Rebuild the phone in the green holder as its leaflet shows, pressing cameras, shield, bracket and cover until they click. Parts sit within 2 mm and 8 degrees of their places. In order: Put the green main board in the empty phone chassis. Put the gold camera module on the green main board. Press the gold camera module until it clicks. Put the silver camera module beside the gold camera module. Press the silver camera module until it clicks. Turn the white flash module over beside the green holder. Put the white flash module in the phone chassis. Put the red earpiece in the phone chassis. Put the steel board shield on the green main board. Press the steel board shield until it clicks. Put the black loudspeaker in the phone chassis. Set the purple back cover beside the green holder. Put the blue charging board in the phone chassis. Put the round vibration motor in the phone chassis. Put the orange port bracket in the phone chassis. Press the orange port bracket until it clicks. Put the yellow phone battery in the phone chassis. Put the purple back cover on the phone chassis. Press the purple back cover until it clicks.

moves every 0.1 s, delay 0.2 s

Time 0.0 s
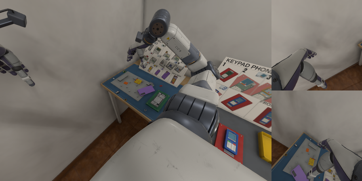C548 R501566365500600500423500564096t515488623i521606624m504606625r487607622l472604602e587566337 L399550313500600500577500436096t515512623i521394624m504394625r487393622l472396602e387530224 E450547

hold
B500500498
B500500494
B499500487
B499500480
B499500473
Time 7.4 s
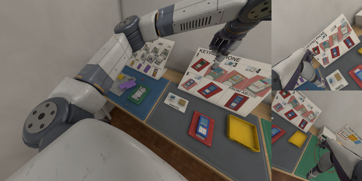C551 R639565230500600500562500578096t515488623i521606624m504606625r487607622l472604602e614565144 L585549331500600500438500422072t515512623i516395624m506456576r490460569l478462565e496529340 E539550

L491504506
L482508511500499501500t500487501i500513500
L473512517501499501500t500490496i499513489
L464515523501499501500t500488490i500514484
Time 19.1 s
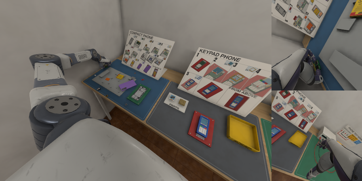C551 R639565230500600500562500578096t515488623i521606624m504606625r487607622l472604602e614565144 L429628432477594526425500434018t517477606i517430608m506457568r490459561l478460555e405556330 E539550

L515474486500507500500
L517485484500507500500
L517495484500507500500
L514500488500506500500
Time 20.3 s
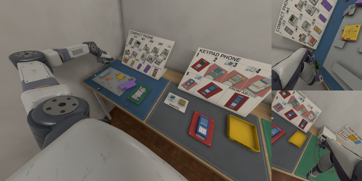C551 R639565230500600500562500578096t515488623i521606624m504606625r487607622l472604602e614565144 L439614424481594529416499446018t517477606i517430608m506457568r490459561l478460555e398551324 E539550

R500493500e500493500
R500491500e500492500 Le501492501
R500490500e500490500 Le501491501
R500487500e500486500 Le502488502
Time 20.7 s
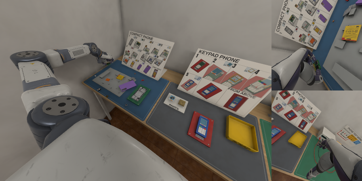C551 R639565230500600500562500578096t515488623i521606624m504606625r487607622l472604602e614565144 L439616424481594529416500446018t517477606i517430608m506457568r490459561l478460555e399551325 E539550

R500485500e500484500 Le503487502
R500483500e500483500 Le503486503
R500481500e500482500 Le503486503
R500480500e500480500 Le504486503
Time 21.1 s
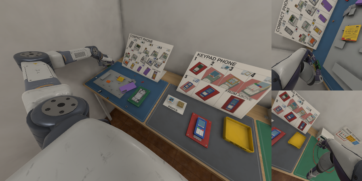C551 R639565230500600500562500578096t515488623i521606624m504606625r487607622l472604602e614565144 L439622424481594529416499446018t517477606i517430608m506457568r490459561l478460555e400553326 E539550

R500479500e500479500 L500501500e504485504
R500478500e500478500 Le505485504
R500478500e500478500 Le505485504
R500478500e500478500 Le505486504
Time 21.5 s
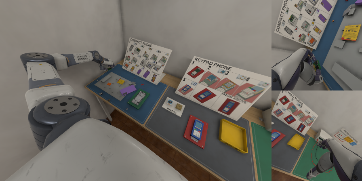C551 R639564230500600500562500578096t515488623i521606624m504606625r487607622l472604602e614565144 L439630424481594529416499446018t517477606i517430608m506457568r490459561l478460555e401555327 E539550

R500478500e500479500 Le505486504
R500479500e500479500 Le506487504
R500480500e500479500 Le506487504
R500481500e500481500 Lt499499500i501504499e505489503
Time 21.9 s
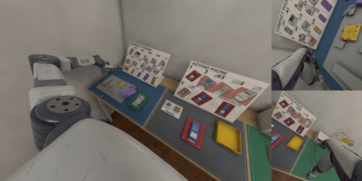C551 R640564230500600500562500578096t515488623i521606624m504606625r487607622l472604602e614565144 L439639424481594529416499446018t517477606i517430608m506457568r490459561l478460555e404558329 E539550

R500482500e500483500 L500499500e505491503
R500484500e499484500 Le505491503
R500486500e499485500 Le506491503
R500488500e499488500 Le506493502
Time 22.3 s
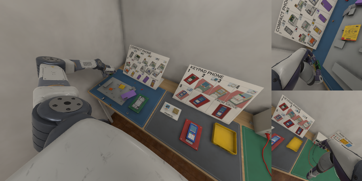C551 R640564230500600500562500578096t515488623i521606624m504606625r487607622l472604602e614564144 L439647424481594529416499446018t517477607i517431608m506457568r490459561l478460555e406561331 E539550

R500491500e499490500 L500500500
R500494500
R500496500 L500499500
R500497500
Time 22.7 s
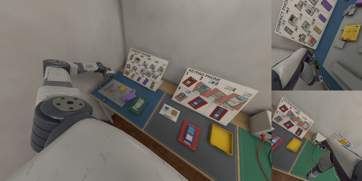C551 R639566230500600500562500578096t515488623i521606624m504606625r487607622l472604602e614565144 L439653424481594529416499446018t517477607i517431608m506457568r490459561l478460555e409565332 E539550

hold
hold
L500499500
L503496497500502500500
L508494492500504500500
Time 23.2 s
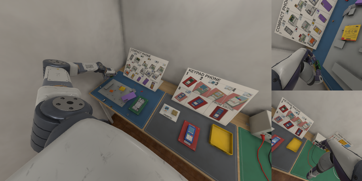C551 R639565230500600500562500578096t515488623i521606624m504606625r487607622l472604602e614564144 L439653424481594529416499446018t517477607i517431608m506457568r490459561l478460555e409564332 E539550

L517494485500507500500
L526497477500511500500
L534499469500515500500
L539500464500518500500
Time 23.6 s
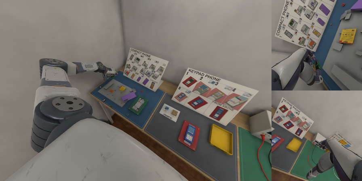C551 R639565230500600500562500578096t515488623i521606624m504606625r487607622l472604602e614564144 L443651420483594530413499451018t517477607i517431608m506457568r490459561l478460555e407562331 E539550

L543500461499519500500e496493497
L543500461499519500500e500494501
L544500461499519500500
L544500460499520500500
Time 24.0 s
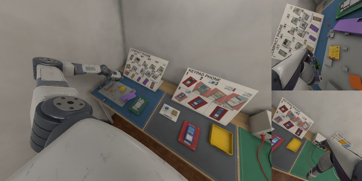C551 R639565230500600500562500578096t515488623i521606624m504606625r487607622l472604602e614564144 L459651406490594533403499474018t517477607i517431608m506457568r490459561l478460555e404560329 E539550

L543500460499520500500
L543500460500519499500
L543500461500519500500
L543500461499519500500
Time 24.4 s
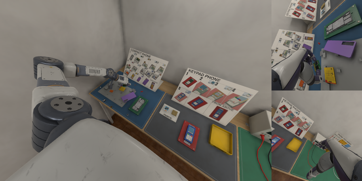C551 R639565230500600500562500578096t515488623i521606624m504606625r487607622l472604602e614564144 L478652389499594534400498503018t517477607i517431608m506457568r490459561l478460555e405560330 E539550

L544500462499519500500
L543500462500519500500
L541501464500518500500e520509512
L537504467499517500500t501498499i500503499
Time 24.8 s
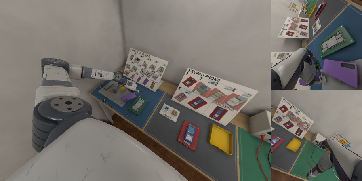C551 R639565230500600500562500578096t515488623i521606624m504606625r487607622l472604602e614564144 L497652373509594533405498530018t517477607i517431608m506457568r490459561l478460555e409564332 E539550

L528513475499513500500
L519522482500509500500
L509525491
L502523497
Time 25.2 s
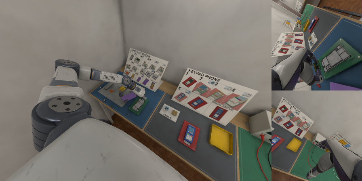C551 R639565230500600500562500578096t515488623i521606624m504606625r487607622l472604602e614564144 L512654359516594530415498552018t517477607i517431608m506457568r490459561l478460555e418569337 E539550

L500518500
L500512500
L500506500
hold
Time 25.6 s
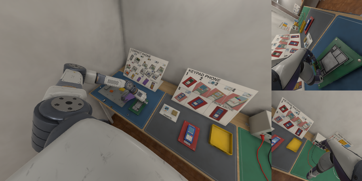C551 R639565230500600500562500578096t515488623i521606624m504606625r487607622l472604602e614564144 L515664356517594529417498555018t518477607i517431608m506457568r490459561l478460555e422574338 E539550

hold
hold
L500500501498500501500
L501500501495500504500
L502501501492500506500
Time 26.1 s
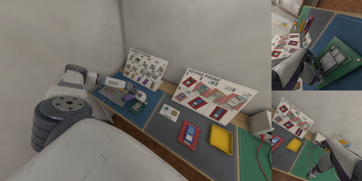C551 R639565230500600500562500578096t515488623i521606624m504606625r487607622l472604602e614564144 L515666356517594530417498555018t518477607i517431608m506457568r490459561l478460555e422575337 E539550

L502501501492500506500
L501501501494500504500
L500501501497500502500
L500502500
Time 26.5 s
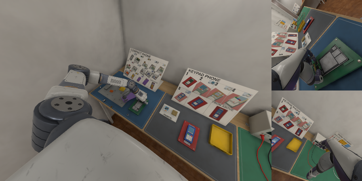C551 R639565230500600500562500578096t515488623i521606624m504606625r487607622l472604602e614564144 L515666356511597520417498555018t518477607i517431608m506457568r490459561l478460555e426576339 E539550

L500502500
L500502500
hold
hold
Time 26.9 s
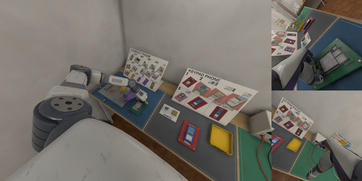C551 R639565230500600500562500578096t515488623i521606624m504606625r487607622l472604602e614564144 L515667357509598518417498555018t518477607i517431608m506457568r490459561l478460555e427577339 E539550

Lt499498499i500502499
Lt500499500i500501500
Lt500501500i500499500
Lt500504500i500497500
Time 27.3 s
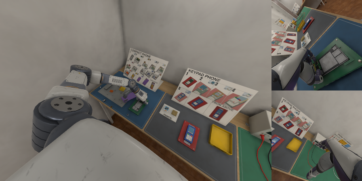C551 R639565230500600500562500578096t515488623i521606624m504606625r487607622l472604602e614565144 L515667357509598518417498555018t518477607i517431608m506457568r490459561l478460555e427577339 E539550

Lt499505500i500495500
Li499495500m500500501r500500501
Lt499501500m500500503r500500502l500500502
Lm500500504r500501503l500501503
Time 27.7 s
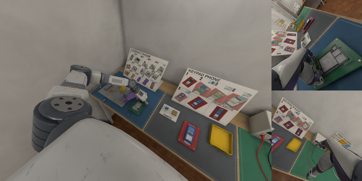C551 R639565230500600500562500578096t515488623i521606624m504606625r487607622l472604602e614564144 L515667357509598518417498555024t517481607i517427608m506457568r490459561l478460555e427577339 E539550

Lm500500504r500501503
L500498500m500500503r500500502l500501502
L500495500r500500502
L500494500l501500501
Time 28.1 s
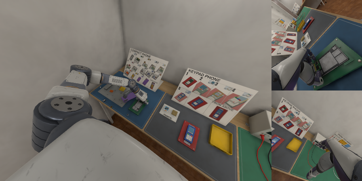C551 R639565230500600500562500578096t515488623i521606624m504606625r487607622l472604602e614564144 L515667357509598518417498555026t517482607i516425608m506457573r490460564l478461558e427577339 E539550

L500495500
hold
hold
L500500500
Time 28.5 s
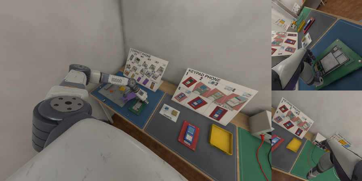C551 R639565230500600500562500578096t515488623i521606624m504606625r487607622l472604602e614565144 L515665357509598518417498555026t517481607i516425608m506457574r491460565l479461559e427576339 E539550

hold
L500499500t501494499i501505500
L499493500t501490499e499493502
L496487499500498500500i501505500
L484485498499494501500i500505500
L469489495497490501500t500500501i500501500
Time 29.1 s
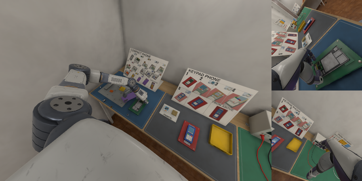C551 R639565230500600500562500578096t515488623i521606624m504606625r487607622l472604602e614564144 L515664356509598518417498555019t517477606i517429608m506457574r491460566l479461559e426575339 E539550

L456493493496486501500t499504500i500504499m500500499r500499499l500500499
L447498492496483501500t500501500i501503500m500500501r500500501l500500501
L443500491495481501500t499501499i500502499m500500501r499500500l500500501
L442500491495481501500t500497499i500503499m500500498r499500498l500500499
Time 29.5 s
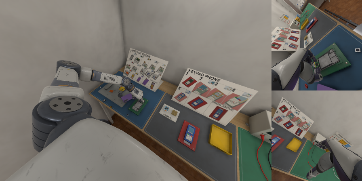C551 R639565230500600500562500578096t515488623i521606624m504606625r487607622l472604602e614565144 L503659355505599516410498543014t517473607i517432608m506457574r491460565l479461559e415568336 E539550

L442500491495481501500t500499500i500501500m500499500r499500500l500501500
L442500491495481501500t500497500i500503500m500500498r500500499l500500498
L445500492495482500500t501500500i500500501m500500501r500500501l500500501
L448500492495484500500t501499500i500499500m500500501r500500501
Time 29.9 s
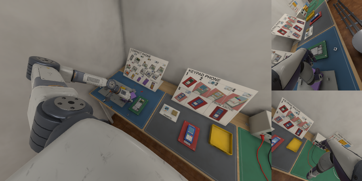C551 R639565230500600500562500578096t515488623i521606624m504606625r487607622l472604602e614565144 L478659350501600509401499516011t517472606i518436607m506457573r490460564l479461559e400557325 E539550

L455502493496486500500
L462505495497487499500i500499500
L474511497498491499500e492501491
Re500500500 L485516498498495500500e496510495
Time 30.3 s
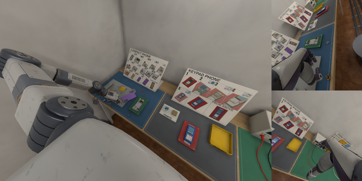C551 R639565230500600500562500578096t515488623i521606624m504606625r487607622l472604602e614565144 L456659347499600503400499492010t518471606i518435607m506456574r490460566l478461559e392546317 E539550

L494516499499498500500e499512500
Re500500501 L498512500e501510501
L499507499
hold
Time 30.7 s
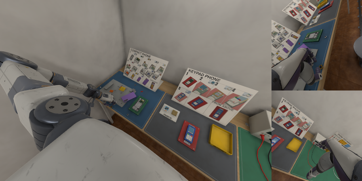C551 R639565230500600500562500578096t515488623i521606624m504606625r487607622l472604602e614564144 L448664346500600500401500483010t518471606i518435608m506456574r490460566l478461560e390548315 E539550

hold
hold
L500504500
L500507500
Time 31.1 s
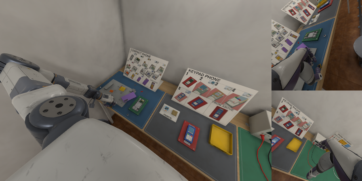C551 R639565230500600500562500578096t515488623i521606624m504606625r487607622l472604602e614565145 L448666346500600500401500483010t518471606i518435608m506456574r490460566l478461560e390550315 E539550

L500507501
L500506500
hold
L500501500
